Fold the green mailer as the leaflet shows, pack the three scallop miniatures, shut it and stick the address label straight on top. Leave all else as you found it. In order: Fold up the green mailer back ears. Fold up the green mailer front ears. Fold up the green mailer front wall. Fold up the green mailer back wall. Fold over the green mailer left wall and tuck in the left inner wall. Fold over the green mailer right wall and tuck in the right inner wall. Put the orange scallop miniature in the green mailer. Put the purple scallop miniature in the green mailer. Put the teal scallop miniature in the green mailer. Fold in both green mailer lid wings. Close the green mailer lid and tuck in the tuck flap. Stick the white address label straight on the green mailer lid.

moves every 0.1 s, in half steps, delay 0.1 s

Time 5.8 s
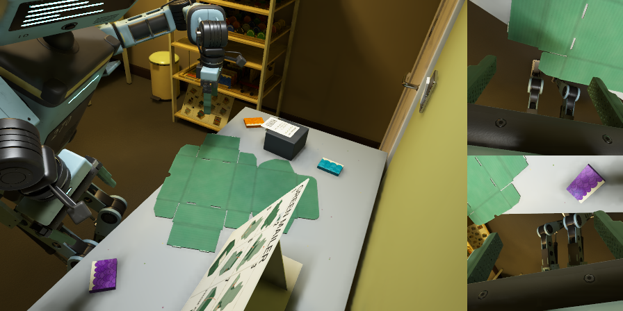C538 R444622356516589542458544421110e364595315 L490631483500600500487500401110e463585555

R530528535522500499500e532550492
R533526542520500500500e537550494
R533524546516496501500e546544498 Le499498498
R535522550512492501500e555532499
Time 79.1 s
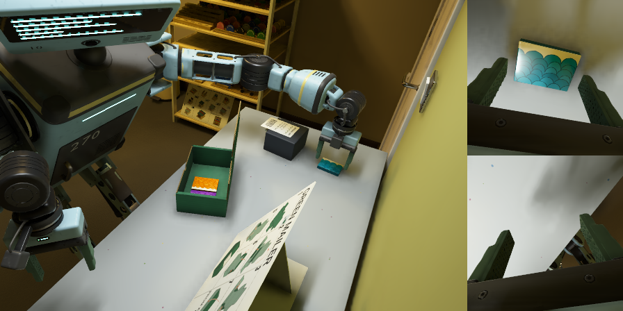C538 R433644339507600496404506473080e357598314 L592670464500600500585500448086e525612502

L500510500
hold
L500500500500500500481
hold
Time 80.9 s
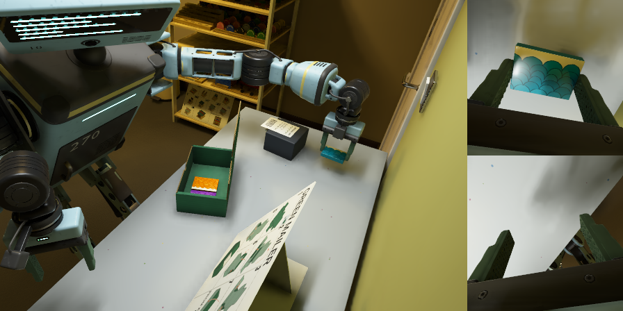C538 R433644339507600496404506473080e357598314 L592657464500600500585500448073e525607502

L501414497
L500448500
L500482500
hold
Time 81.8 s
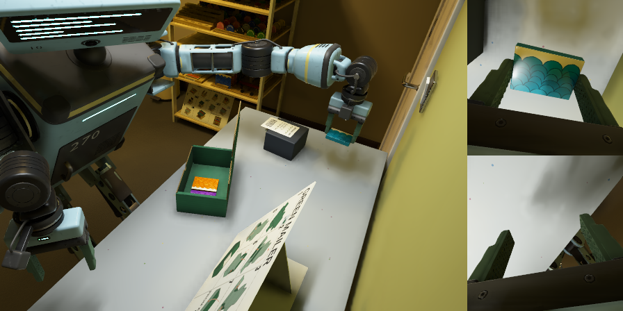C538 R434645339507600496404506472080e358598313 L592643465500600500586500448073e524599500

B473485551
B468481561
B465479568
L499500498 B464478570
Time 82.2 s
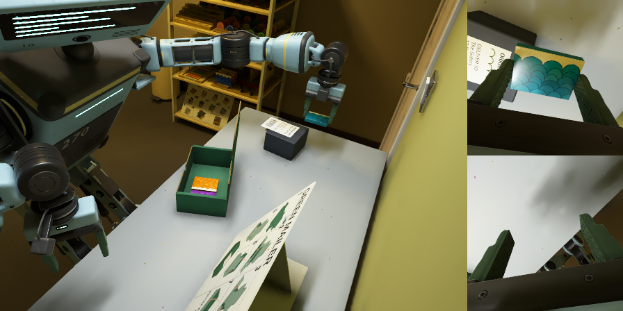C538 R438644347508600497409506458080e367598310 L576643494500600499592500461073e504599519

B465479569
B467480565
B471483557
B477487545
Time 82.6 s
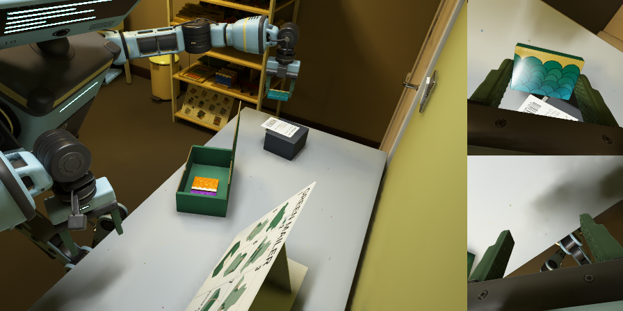C538 R442644358508600499420506440080e380598307 L547643531500600499598500481073e471599540

B484491531
B492495516
hold
hold
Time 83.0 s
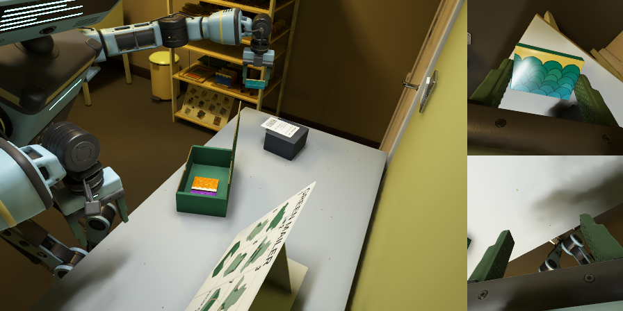C538 R443644363508600500426506433080e387598307 L530643546500600499600500491073e453599548

hold
hold
hold
hold
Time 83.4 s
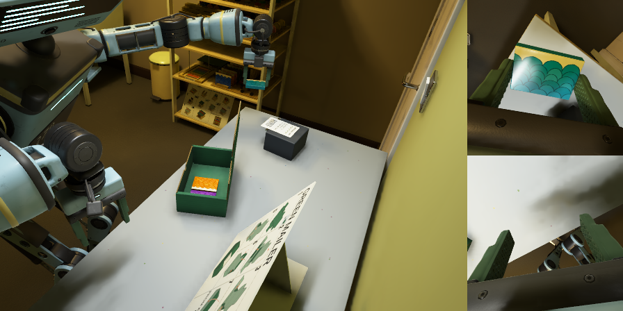C538 R444644363508600500426506433080e387598307 L530643546500600499600500491073e454599548

hold
L485502474
L468504446
L457504436
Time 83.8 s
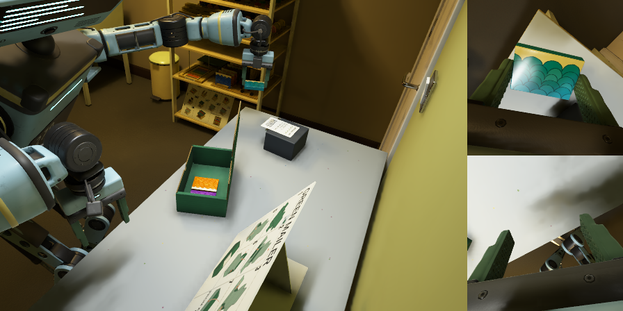C538 R444644363508600500426506433080e387598307 L528643542500600500600500491073e453599550

L450504422
L442506405
L439506398
L436504397
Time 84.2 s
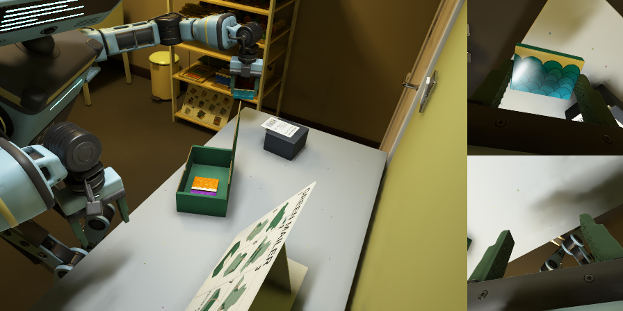C538 R444644363508600500426506433080e387598307 L517644524500600500600500491073e448601558

L436504397
L436506397
L438506396e512496479
L443506397
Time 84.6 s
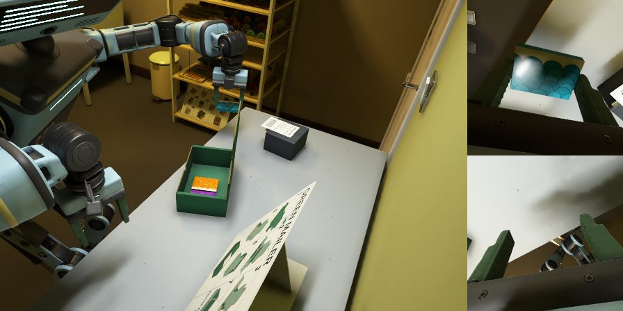C538 R444644363508600500426506433080e387598307 L503646502500600500600500491073e449602557

L452504392
L463504387
L479500384
L489500382
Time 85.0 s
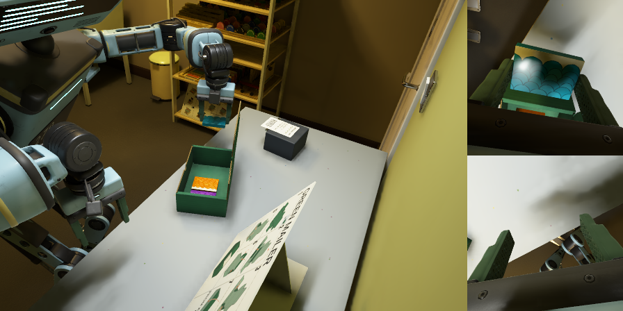C538 R444644363508600500426506433080e387598307 L494646478500600500600500491073e454602547

L492500380e527488401
L493500382499498498500e521488398
L493498382
L492498384
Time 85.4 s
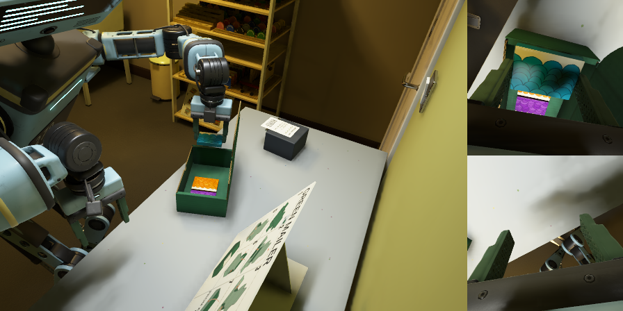C538 R444644363508600500426506433080e387598307 L492646452500600500600500492073e460600526

L495500423
L497500470
hold
hold
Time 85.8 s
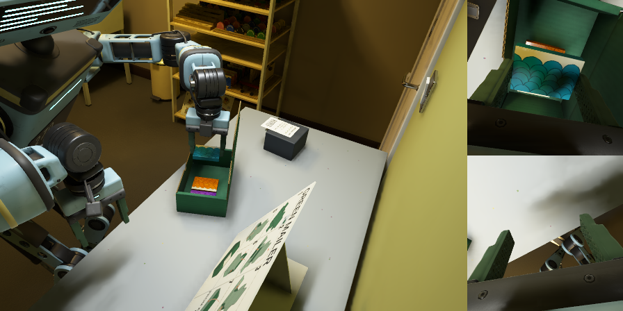C538 R444645363508600500426506433080e387598307 L491646438500600500600500492073e461600510

hold
hold
L506526522
L511552541500502500500
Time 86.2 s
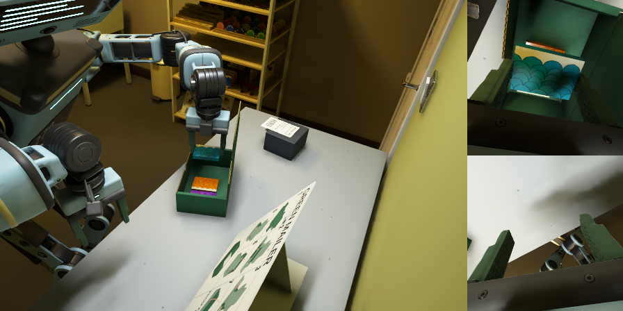C538 R444644363508600500426506433080e387598307 L491647439500600500600500492073e461600510

L509566542
L506568532503502501500
L503574516503502501500
L501574506500502500500
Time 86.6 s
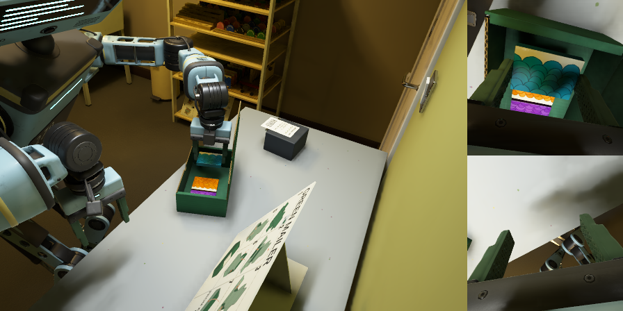C538 R444644364508600500426506433080e387598307 L493661447500600501600500491073e462607518

L501558502
L500536500
L500516500
L500506500500500500510
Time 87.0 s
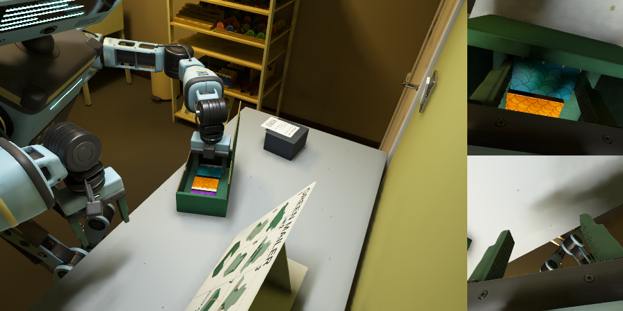C538 R444644363508600500426506433080e387598307 L493672447500600500600500490073e461613518

L500502500500500500507
hold
hold
hold
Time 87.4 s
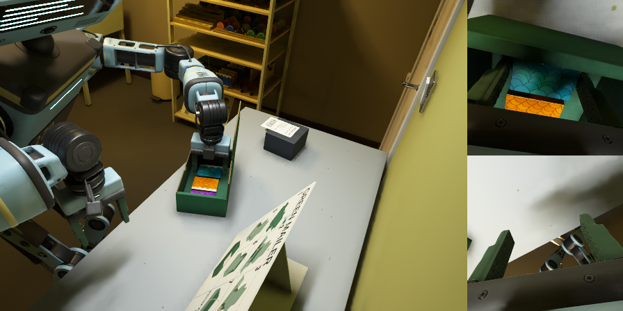C538 R444644363508600500426506433080e387598307 L493673447500600500600500490080e461614518

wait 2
R539484522 L500488500
R577466541500502500464 L500470500
R593460552502510504500 L503442501
R590462551505520506500 L501416502
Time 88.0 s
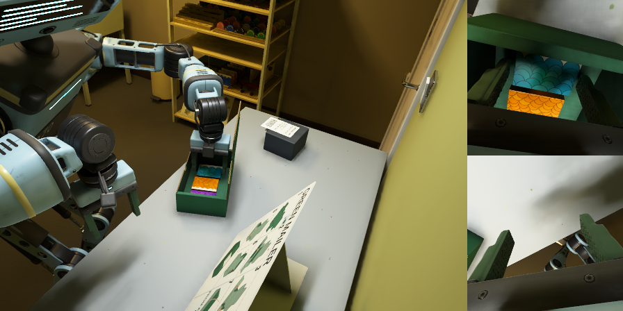C538 R452641368508600500426506433077e396594310 L493670447500600500600500490080e461612518

R587462550510534507500e584462556 L493398503
R589460549511544508500 L490392511498500501464
R589460549513548509500 L497400537489500501500
R592464550515548508500 L507412563477500502500
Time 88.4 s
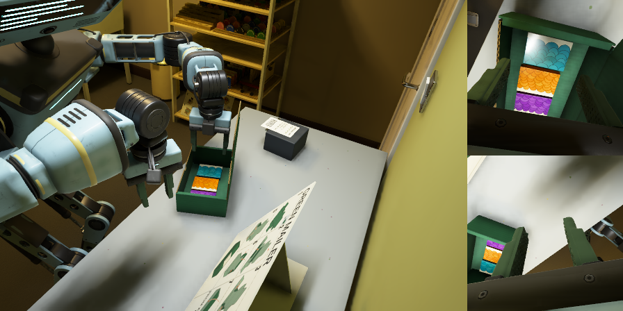C538 R471632379503600504412504453044e415586323 L492649449500600500599500490077e461602520

R595472546514548507500 L517424583469500504500
R598480540514548507500 L525432586465500505500
R603492531515548504500e554498568 L538442582463500506500
R600502524516546501500e548502564 L557458570460500505500
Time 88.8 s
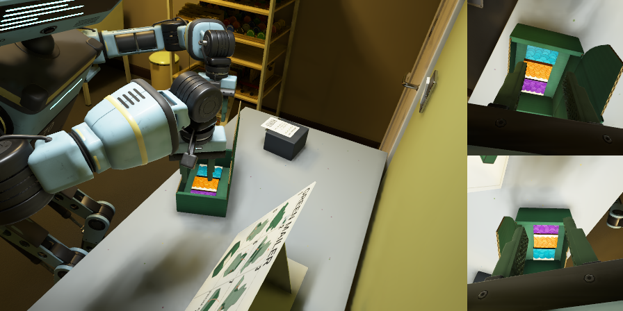C538 R492626389499599514401501488044e430584337 L495631465498598478599500490044e457599540

R563504512509530500500 L582490539462500504500
L593518510466498503500
R503502496 L562522495478498501500
hold
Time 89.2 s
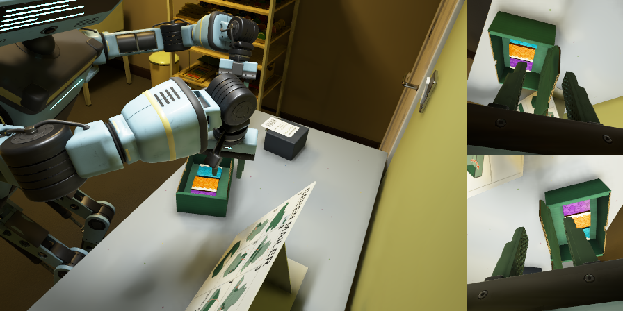C538 R505626393501598520401499510044e436584347 L511628474495587452599500490044e455605545

hold
hold
hold
hold
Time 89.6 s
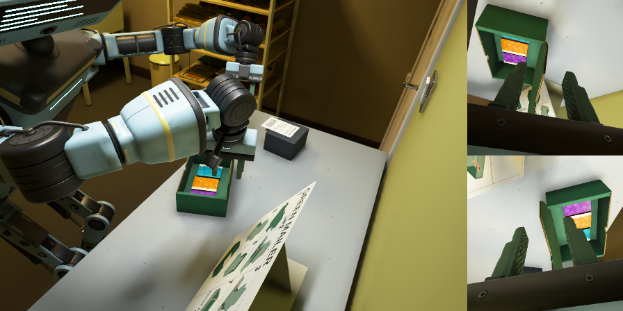C538 R505626393502598520400500510044e436584347 L513629474495586449600500490044e456606544

L501500497
L501500497
hold
hold
R501518506 L498516490
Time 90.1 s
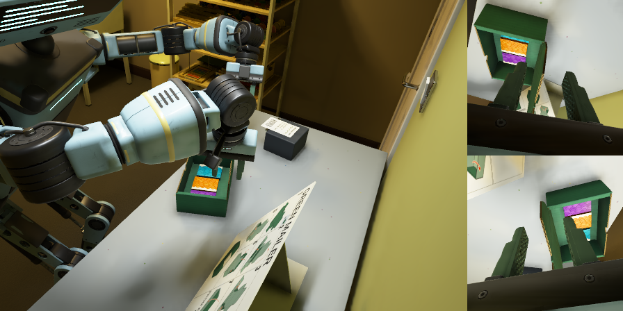C538 R505627393502598520400500510044e436584347 L514629474495586449600500490044e456606544

R501534511 L495530480e503508496
R501542513 L496538478
R502540514502500499478 L496536478500500500478
R502542514 L496536478
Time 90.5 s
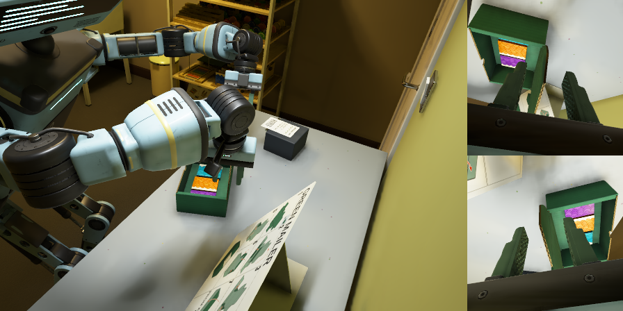C538 R506633395502598520400500510044e437587346 L513635470495586449600500491044e456607544

R501538513 L497532479
R502524508 L499522487
hold
hold
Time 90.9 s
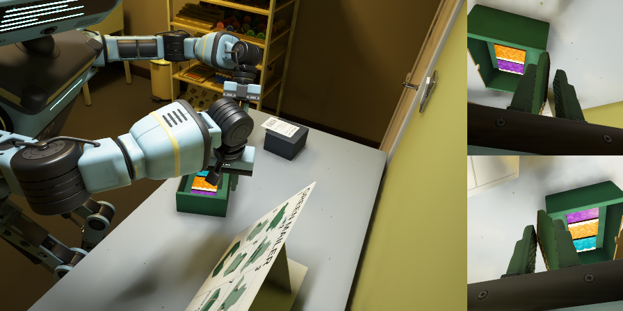C538 R506640397502598521400500510022e438590346 L513641466495586449600500491022e456611542

R498498501500500500494 L500498500500500500494
hold
R499500498
hold
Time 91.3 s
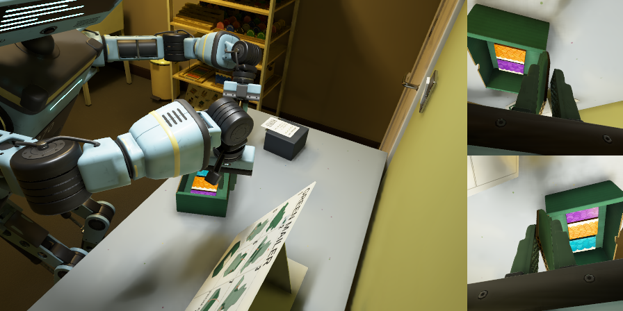C538 R506640397502598521400500510016e438590347 L513640466495586449600500491016e456611542

R500500500
R500500500500500500484 L500500500500500500484
hold
R500500500
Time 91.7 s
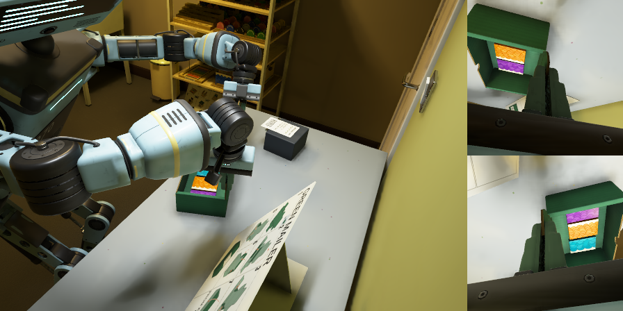C538 R506640397502598521400500510003e438590346 L513640466495586449600500490002e456611542

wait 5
L499500503
hold
hold
hold
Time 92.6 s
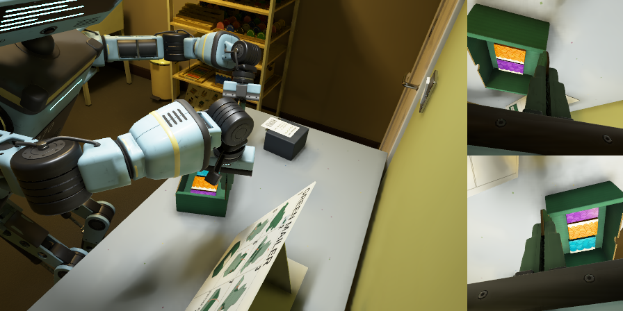C538 R506640397502598521400500510002e438590347 L512640467495586449600500490002e456611542

R492500502500526500500 L489500501500474500500
R482500504500554500500 L476500500500446500500
R476500509499566498500 L468500497500434500500
R476500511500568500500e481476483 L470500492500432500500
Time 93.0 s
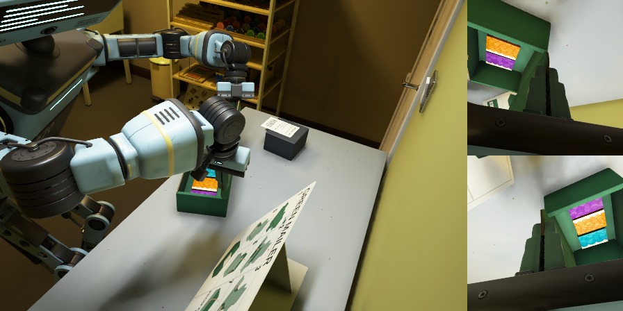C538 R503640398507598520406500535002e436589344 L509640467509586450599499516002e454611548

R480500514500570500500e485472492 L474500486501430502500
R481500516500570500500e491472500 L474500483501430502500
R484500518501568502500 L476500482501434502500
R488500521499566503500 L480500481501436502500
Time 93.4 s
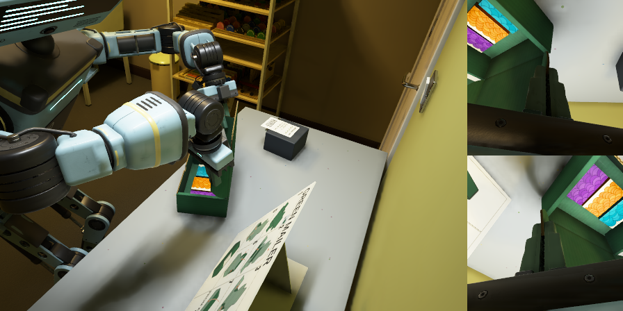C538 R498640401516598514436500577002e432584341 L503640464533586460577500563002e451608554

R490500522498564501500 L485500476501436502500
R491500524500564500500 L485500474502436499500e525476444
R491502524501562497500 L485500474500438496500
R491504524501560493500 L488502475498440492500
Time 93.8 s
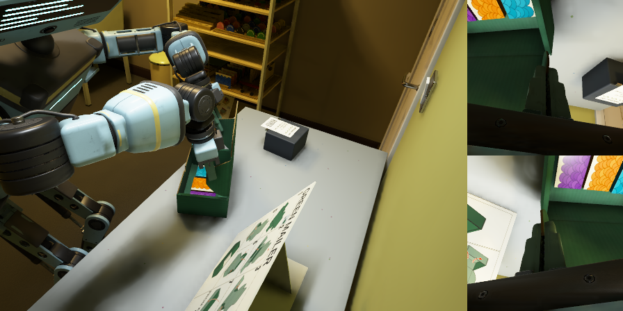C538 R496640405521598504480500598002e433579345 L500641459548585480539500592002e454604547

R491506524501554488500 L489506476497446488500
R490508520501546484500 L488508479496456482500
R486512513499526474500e492478506 L485512487497474475500
R480518505497508466500 L482518495497492466500e503510492
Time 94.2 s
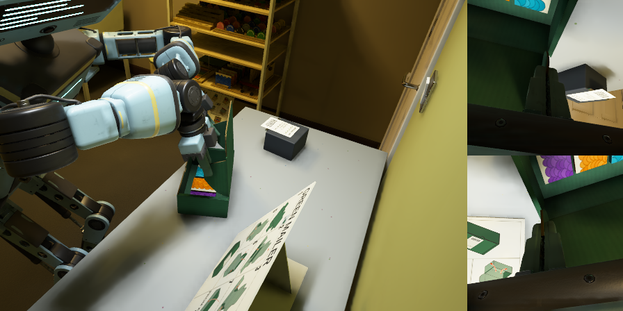C538 R494641410532594495517499599002e434575349 L497642455561579498502501600002e459604535

R477524502494496459500e490508478 L481524502498504459500e499516507
R476528500490492454500e499524478 L482530504498508454500e499524507
R479532499489492452500e507526490 L484534503499508452500e502524499
R482530500490494454520e512524503 L486532502500508453500e503510488
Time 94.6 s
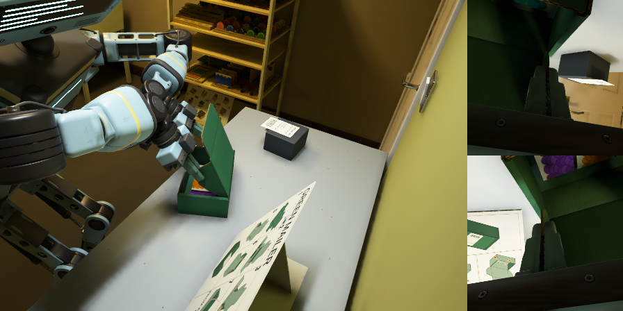C538 R489647410561579493514498599002e432575345 L493647456584555495505502600002e459607535

R489520501494496472500 L490522502500506471500e503498488
Le501496493
hold
R498496501 L500502500501500502500
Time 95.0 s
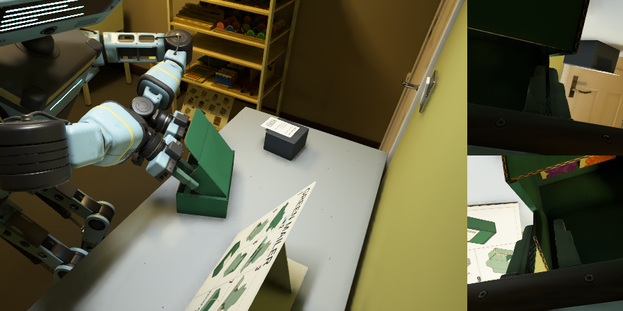C538 R487650410574567493511498599022e433579345 L492651456592539492508501600002e459608533

R477478502
R456460501500498500500
R452448492501486506500e458486453
R456446481499474516500e441510422
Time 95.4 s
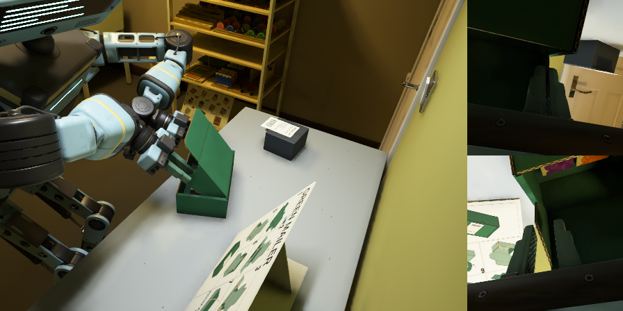C538 R481644410574567494509499600022e431576344 L492651456592539492508501600002e459608533

R467450471498460523500e424520409
R476456467497452526500
R482454466495448527500
R486452471492448526500e447512457
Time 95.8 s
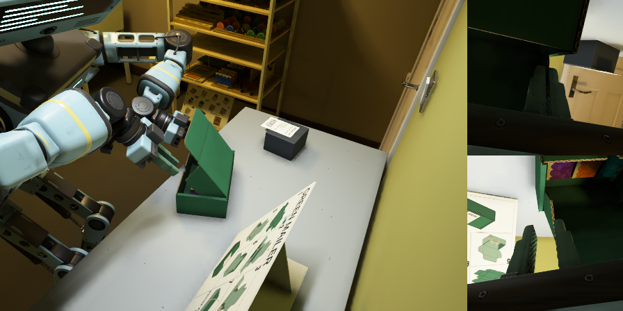C538 R474633404560579513479500598022e416578326 L492651456592539492508501600002e459608533

R493450475490448525540e476520476
R513452490484442527540e517508508
R536452507480436529540e550484541
R550454523477434526540
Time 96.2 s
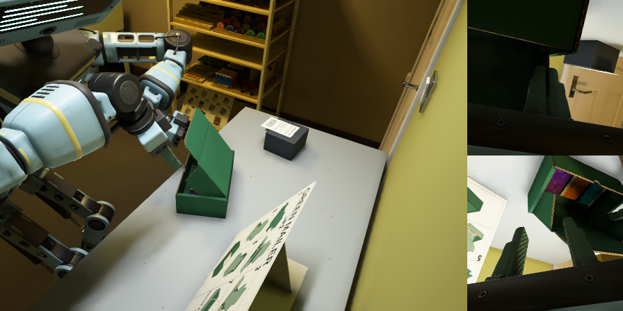C538 R475622400535590525441500581051e411581321 L491651456592539492508501600002e459608533

R554462530475434523540
R553476542472434520532
R552490549469436514500
R549502557468436511500
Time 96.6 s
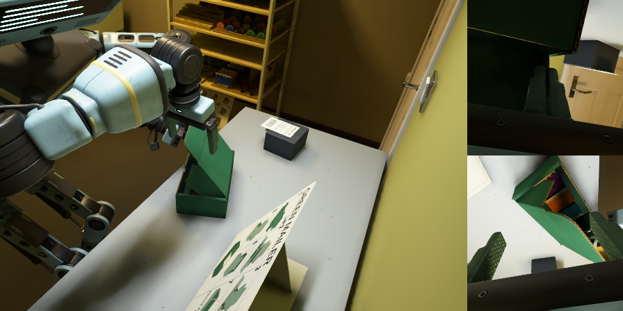C538 R486615407507598517410500543104e428575340 L491651456592539492508500600002e459608533

R547508558468440508500
R545512558479462503500
R542516557
R535530550
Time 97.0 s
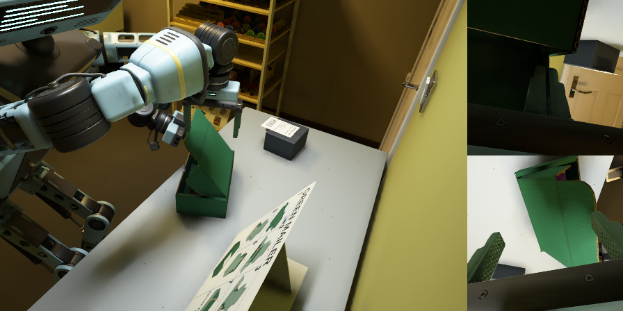C538 R496617420499600500400499509104e441575365 L491651456592539492509501600002e459608533

R524542542
R514530525
hold
hold
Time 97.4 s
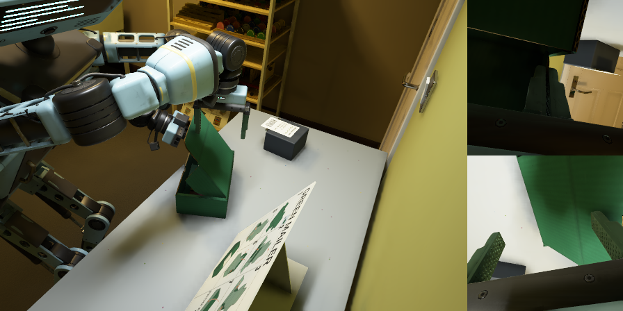C538 R500623428500600500400500509104e444578375 L491651456592539492509501600002e459608533

hold
R482512500501498506500
R463528497502496514500e500506482
R463538497503498521500
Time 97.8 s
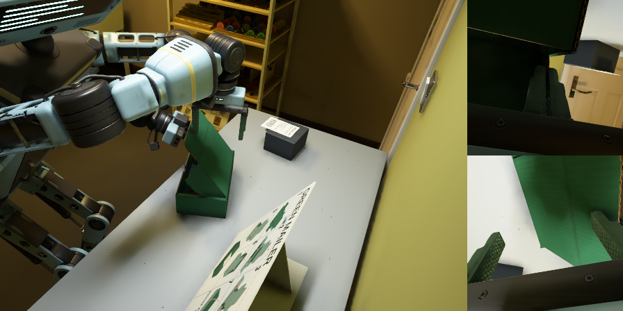C538 R498625428497600500400497508104e444579374 L491651456592539492509501600002e459608533

R471542498502500523500
R476548500501498526500
R478554499500498529500
R482562500503498539500
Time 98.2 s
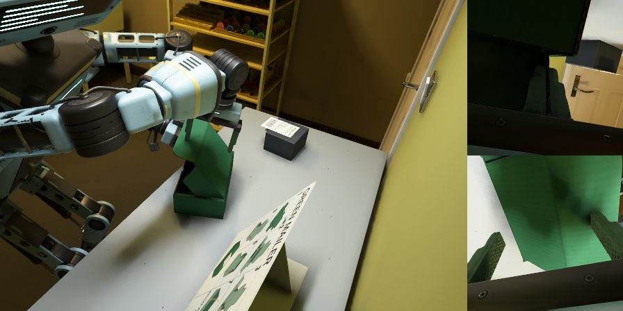C538 R492634428479598502403479508104e446583374 L491651455592538491510501600002e459608533

R487566500502498543489
R496554500501498522500
R502534499499498494479
R507520497497500479500
